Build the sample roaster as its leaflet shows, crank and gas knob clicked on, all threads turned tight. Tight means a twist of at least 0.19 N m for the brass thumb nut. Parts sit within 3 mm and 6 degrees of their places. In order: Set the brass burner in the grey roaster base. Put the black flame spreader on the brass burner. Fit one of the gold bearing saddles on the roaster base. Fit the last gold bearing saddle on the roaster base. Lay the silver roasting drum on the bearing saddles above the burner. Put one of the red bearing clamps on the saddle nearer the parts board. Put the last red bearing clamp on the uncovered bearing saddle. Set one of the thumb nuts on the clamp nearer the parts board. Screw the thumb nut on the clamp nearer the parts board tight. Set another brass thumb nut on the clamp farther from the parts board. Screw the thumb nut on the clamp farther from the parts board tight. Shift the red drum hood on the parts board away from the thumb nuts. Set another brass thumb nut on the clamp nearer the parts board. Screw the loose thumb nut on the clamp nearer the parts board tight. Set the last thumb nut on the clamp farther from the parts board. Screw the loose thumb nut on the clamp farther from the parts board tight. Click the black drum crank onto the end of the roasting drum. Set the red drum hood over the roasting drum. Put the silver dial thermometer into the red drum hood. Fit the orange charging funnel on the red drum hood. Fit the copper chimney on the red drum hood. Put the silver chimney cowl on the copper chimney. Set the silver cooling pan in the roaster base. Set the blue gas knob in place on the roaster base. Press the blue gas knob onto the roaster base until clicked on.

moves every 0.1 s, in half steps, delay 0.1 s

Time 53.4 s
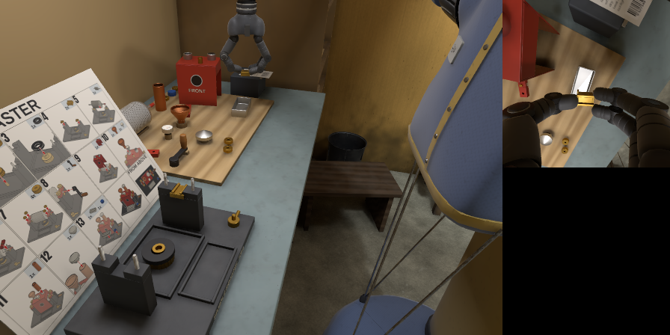C533 R496587518500600501599500512021t500476659i515520660m485520660e580479582

R478488394498480500500e427470458
R480492394498480500500e429476458
R480492394498482500500e427480454
R481494396498482500500e426482450
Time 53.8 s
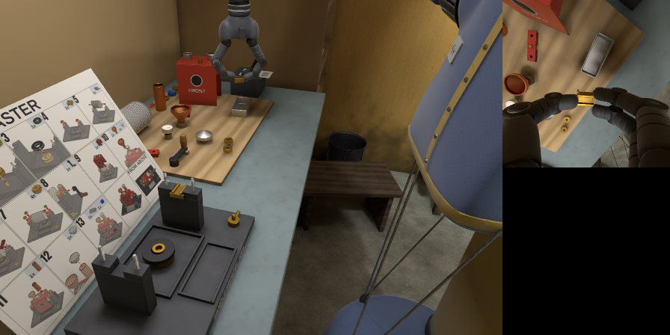C533 R492586498500600501597500524021t500476659i515520660m485520660e567473574

R480492394498480500500e427482446
R480492394498480500500e427484442
R478492394498482500500e428486440
R479492396498482500500e430486436
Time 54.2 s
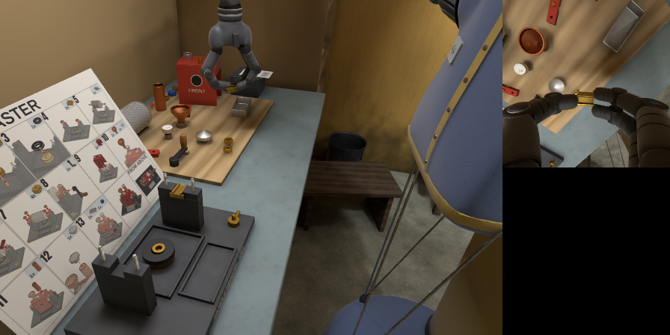C533 R487584473500600500592500540021t500476659i515520660m485520660e545466557

R481494396498482502500e434488435
R480494394498480502500e435490431
R480492394498480500500e437492426
R481492396500482500500e438494424
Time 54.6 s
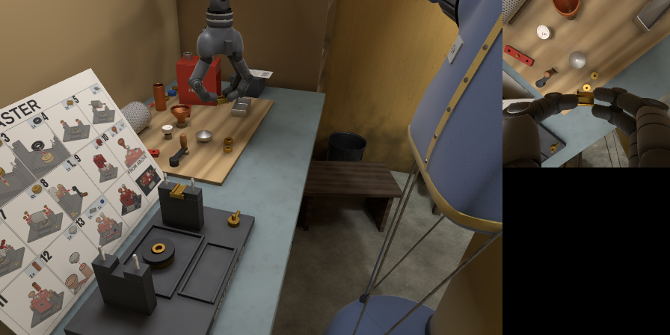C533 R482584453500600500586500551021t500476659i515520660m485520660e533463545

R479492396498482500500e444492423
R478492394498482500500e446496421
R481492396498480502500e450496419
R481494396500480502500
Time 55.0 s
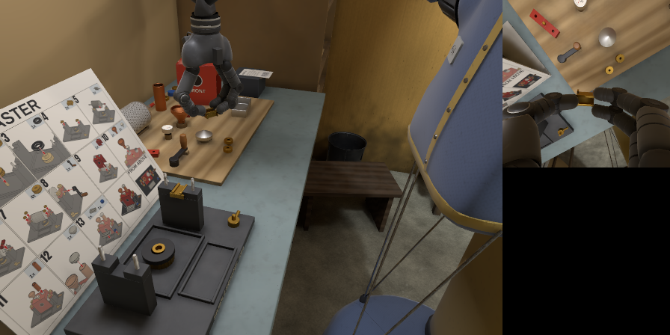C533 R478582430500600500578500563021t500476659i515520660m485520660e520460526

R481492396500482500500
R480492394498482500500
R480492394498480502500e465498412
R481494396498480502500e468496408
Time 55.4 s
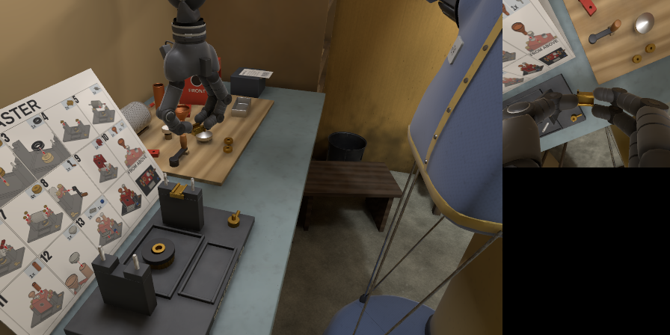C533 R473581407500600500568500573021t500476659i515520660m485520660e510460506

R480492394498482502500e470500407
R478492394498482500500e472504407
R478494394500482500500e476504405
R481494396500482502500e482502404
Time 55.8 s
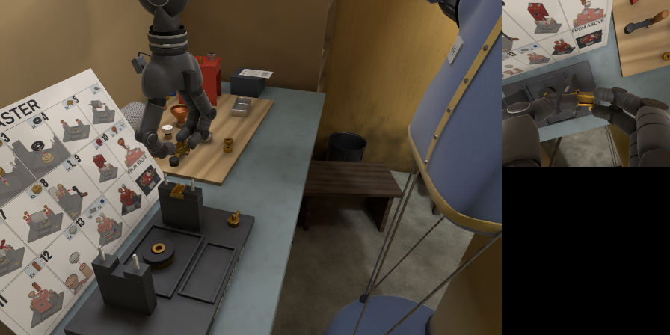C533 R468580384500600500557500582021t500476659i515520660m485520660e503458484

R481492396498480502500e486504405
R481492396498480502500e490504402
R480494394498482502500
R480496394498482502500
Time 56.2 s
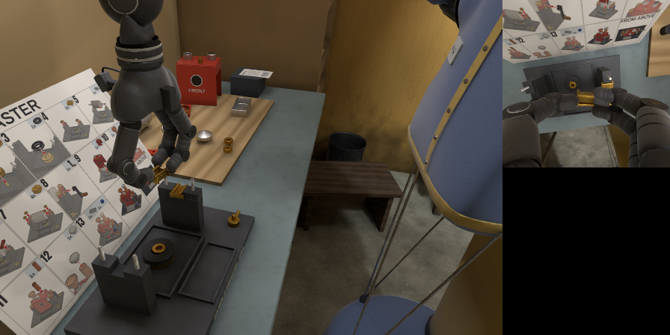C533 R463579359500600500543500590021t500476659i515520660m485520660e500458457

R481500396500482500500
R479504398500482500500
R483514410498484502500
R487524427498486502500
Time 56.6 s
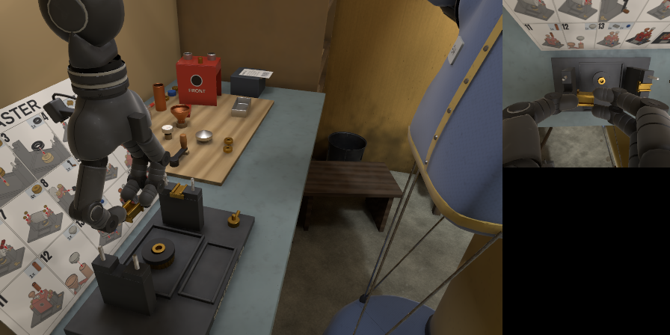C533 R458581337500600500530500595021t500476659i515520660m485520660e500462434

R493532454498492502500
R497534478498496502500
R499532494
R502524500
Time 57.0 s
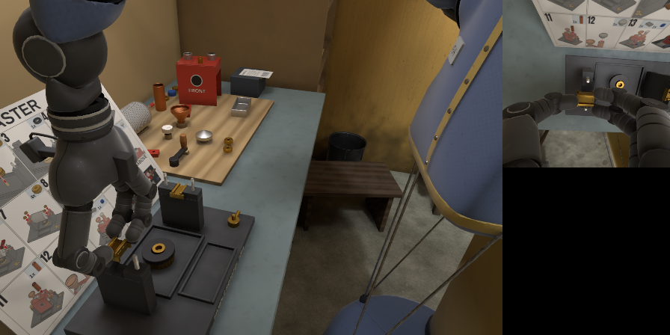C533 R457589330500600500526500597021t500476659i515520660m485520660e499467427

R504512501
hold
hold
hold
hold
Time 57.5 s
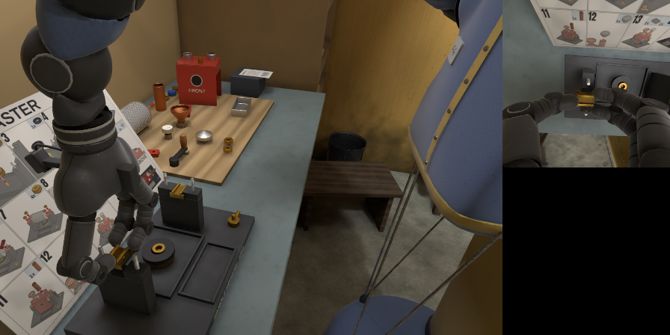C533 R457590331499600499526501596021t500476659i515520660m485520660e499468427

R502498502
R503498504
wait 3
R502500500
R500504502500500498500
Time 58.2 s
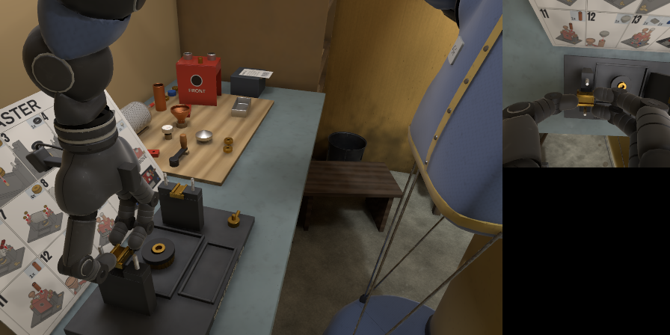C533 R457591331499600499526501596021t500476659i515520660m485520660e499468428

R500508502
R500506502500500498500
R500506502500500498500
R500506500
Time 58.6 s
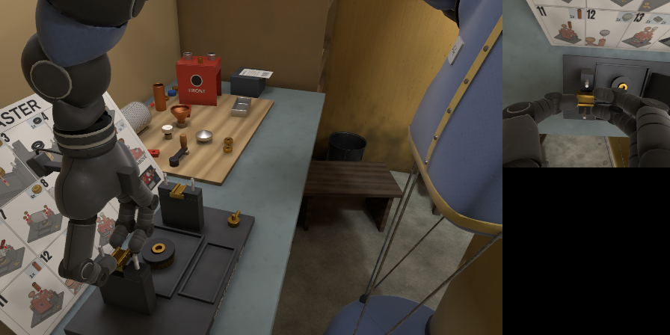C533 R457592331501600499526501596021t500476659i515520660m485520660e498470428

R502506500
R502506500
R502506502
R502506502
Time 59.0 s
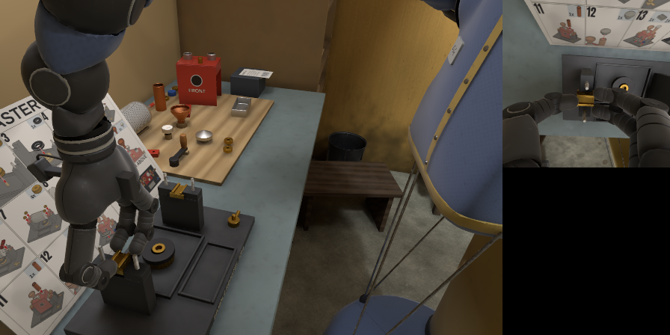C533 R457594331501600499526501596021t500476659i515520660m485520660e498471428

R502506500
R502506500
R502506500
R502506500
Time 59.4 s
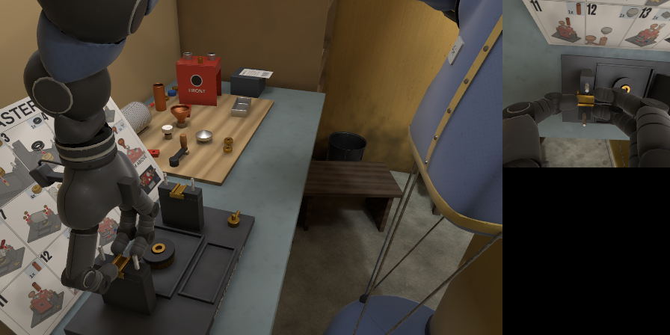C533 R457596331501600499526501596021t500476659i515520660m485520660e497473427

R502504500
R502498500t500508497m500492496
hold
hold
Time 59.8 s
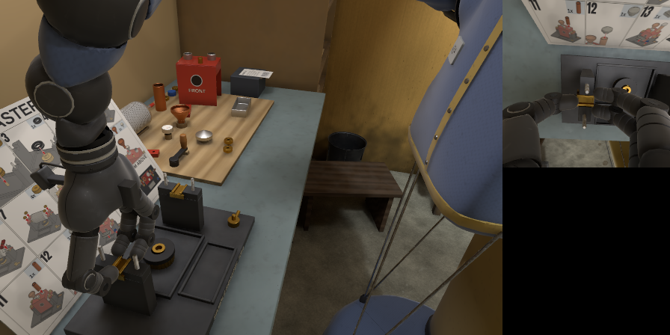C533 R457597331501600499526501596021t500476659i515520660m485520660e497473427

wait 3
Rt500506498i500495498m500494497
R502498502t500502499i500498499m500498499
Rt500499500i500501500m500501500
Rt500498500i500503500m500502500
R502498500t500496500i500504500m500504500
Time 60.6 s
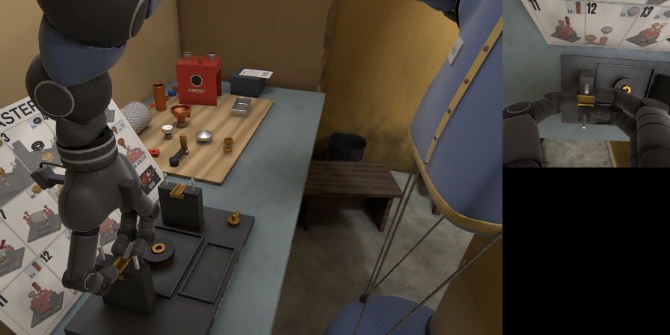C533 R457597331501600499526501596022t500476659i515520660m485520660e497473428

Rt500495500i500505500m500505500
Rt500497500i500504500m500505500
hold
hold
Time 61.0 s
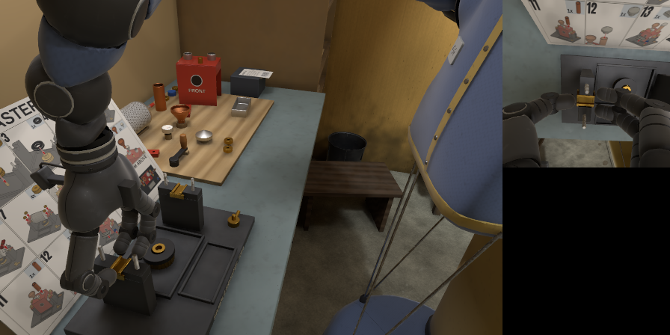C533 R457597331501600499526501596032t500471659i515526660m485526660e497473427

Rt500501500
R502496500
R502488500
R502476500
R502466502
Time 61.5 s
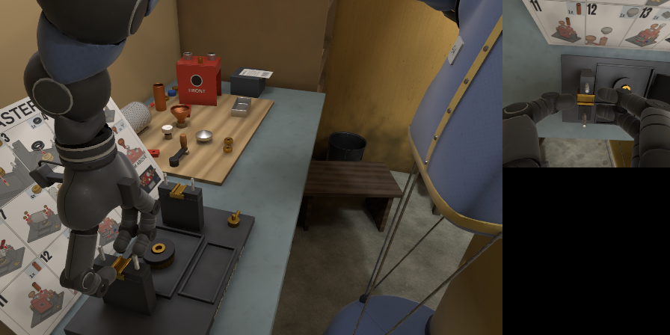C533 R457595331501600499526501596032t500472659i515526660m485527660e498471428

R502464502
R502476500
hold
R502496500
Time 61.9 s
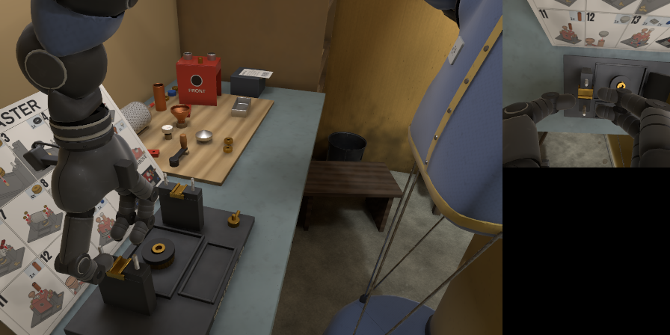C533 R457590331501600499526501596032t500472659i515526660m485527660e499469428

hold
Ri500501500
Rt500493507i500508507m500507507
Rt500473518i500527517m500527517
R502498500t500453518i500549518m500549518
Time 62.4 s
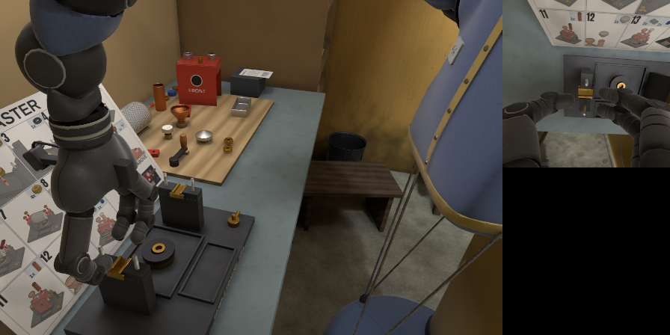C533 R457590331501600499526501596042t500467664i515532665m485531665e499469428

Rt500452510i500552509m500553509
Rt500466500
Rt500481497i500516498m500516497
hold
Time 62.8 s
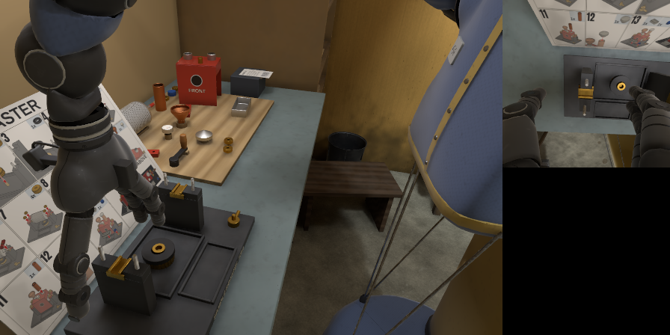C533 R457590331501600499526501596152t500414678i515587679m485588679e499469428

hold
R502474500t500504500i500496500m500496500
R501448504500502500500t500512500i500488500m500488500
R497422519500506500500t500512500i500489500m500488500
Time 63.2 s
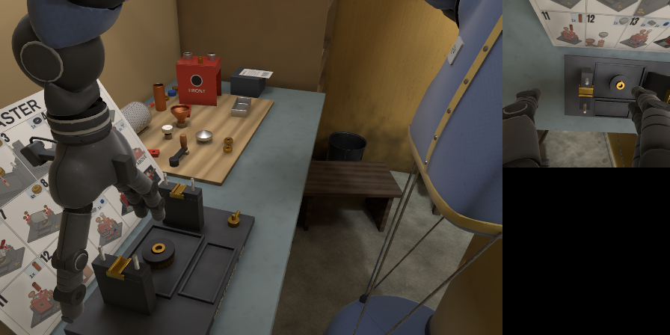C533 R457585331501600499527501596147t500414677i515584679m485584678e500466429

R491412536500512500500t500510499i500490499m500489499
R484416559500518500500t500507500i500490500m500489500
R479432580502524500500t500506500i500489500m500488500
R477446592502530498500t500506500i500489500m500488500
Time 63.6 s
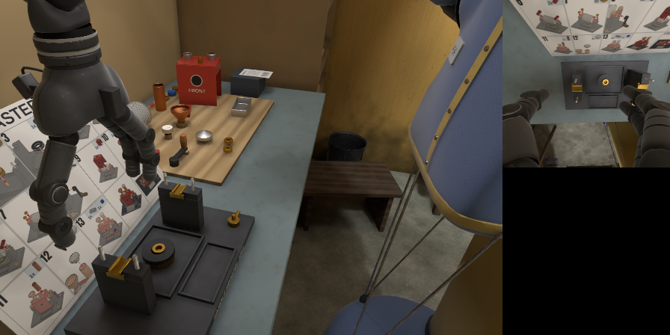C533 R454569341501600499537501593124t500425677i515572678m485571678e502458436

R474456597500532498500t500506500i500489500m500489500e511466573
R472462599500532500500t500507500i500496500m500495500e520456568
R474464599502532500500t500508500i500496500m500496500
R476466597502532500500t500509500i500496500
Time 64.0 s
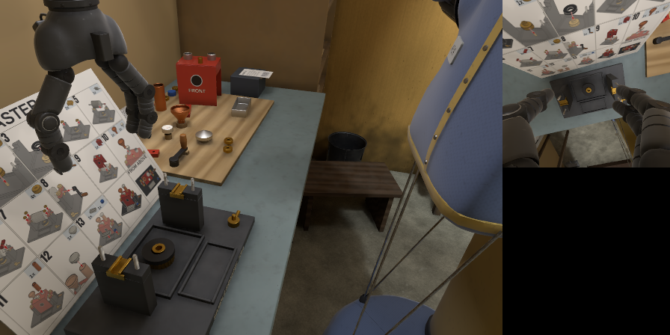C533 R447559365501600498560501580103t500434677i515561678m485559678e506448457

R472468599502532500500t500502500i500495500m500495500e510488567
R470468599502532500500t500517499i500483499m500483499e524468555
R472466597502530500500t500503500i500499500m500501500e526468551
R474464597502532500500t500512499i500493500m500495500e520482556
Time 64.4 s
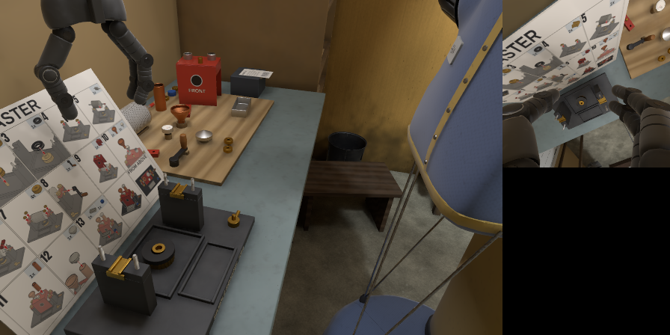C533 R441554385501600499576500565081t500446677i515550678m485549678e509445468

R472468599502532502500t500494500i500507500m500508500
R472468599502532502500i500506500
R474468597502532500500t500493500m500506500e526476537
R474466597502532500500e528472528
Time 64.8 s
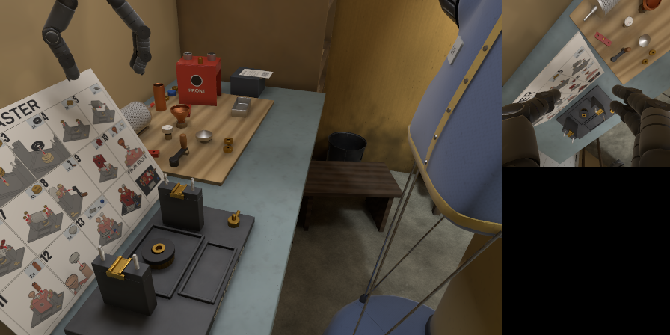C533 R435547407500600498589501545091t500442677i515556678m485556678e513441482

R474464595502532500500e521484533
R472466597502532500500
R470466597502532502500
R472468597502532502500
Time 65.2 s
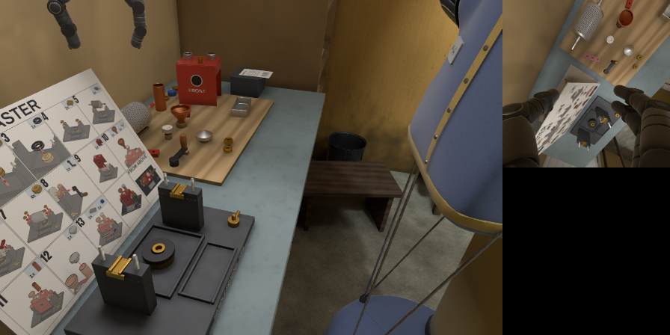C533 R427539431500600499598500519094t500441677i515557678m485557678e520437493

R474466597502532500500e515490518
R474468597502532500500e517482506
R474472595502532502500e510492511
R472488599502532502500
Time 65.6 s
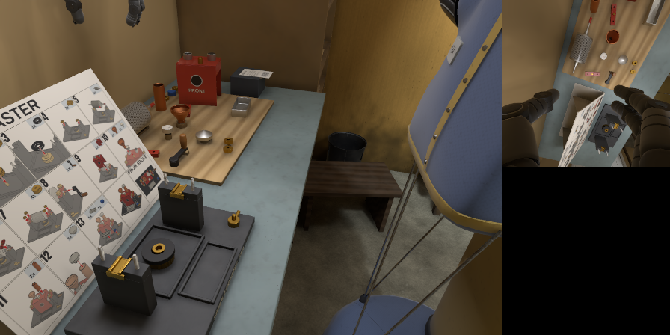C533 R421533453500600499600500495094t500441677i515557678m485557678e524434498

R472510597502532500500
R478546582502526500500
R482574559502520502500
R491594534502512502500
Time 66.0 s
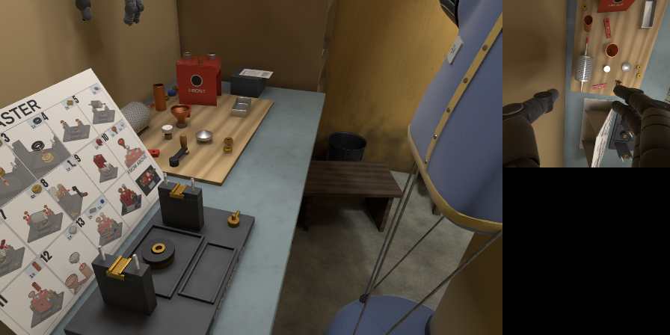C533 R416540470501600499597499477094t500441677i515557678m485557678e523439504

R498602514
R502606502
R504606497
R504606497
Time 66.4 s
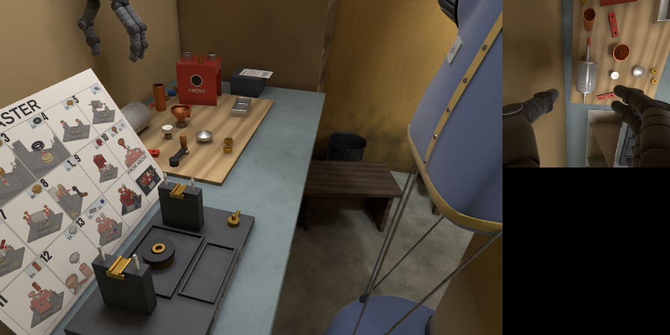C533 R415562474500600500596500473094t500441677i515558678m485557678e518451512

R504604497
R502592498
R502578498
R503560495
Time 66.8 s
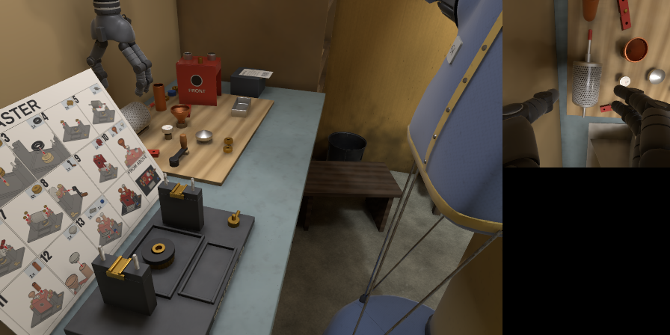C533 R415584474500600500596500473094t500441677i515558678m485557678e513463516

R503548495e485546510
R504534497e485546510
R502526500e487540508
R502512498e490526503
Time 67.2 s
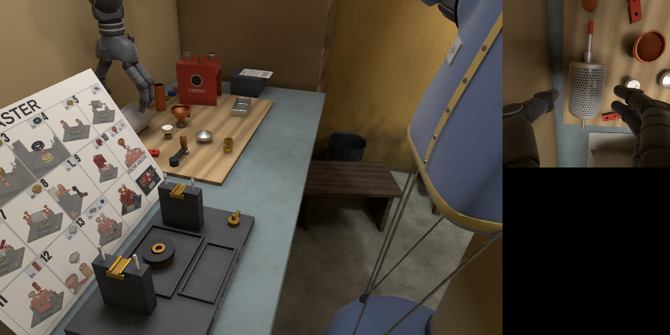C533 R415595474500600500596500473094t500441677i515558678m485557678e510472518

hold
hold
hold
hold
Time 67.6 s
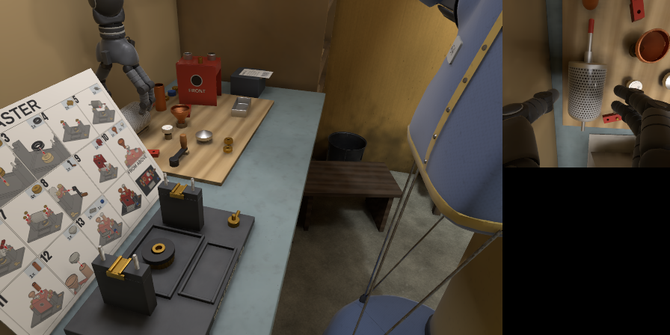C533 R415596474500600500596500473094t500441677i515558678m485557678e510474519

R502498498
R501498496
hold
hold
hold
